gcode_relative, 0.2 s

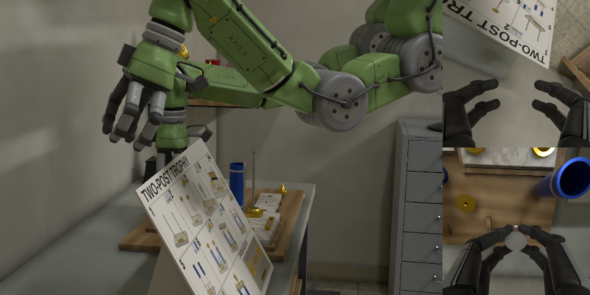R 573 -40 881, 1 0 -100, -7 100 0, 7, tips 19 -12 145, 18 11 145, -18 11 145, -18 -12 145. L 507 471 1083, 35 19 -92, -49 87 -1, 54, tips 18 35 134, 18 -35 134, -18 -34 134, -18 35 134. Base. Camera 163 1415 1270, 20 -96 -19, -98 -20 0

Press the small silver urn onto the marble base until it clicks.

T1 G91 G1 X-34.7 Y-4.3 Z17.3 A0.0 B0.2 C-0.6 S0.0
T2 G91 G1 X0.0 Y0.0 Z0.0 A0.0 B0.0 C0.0 S54.2
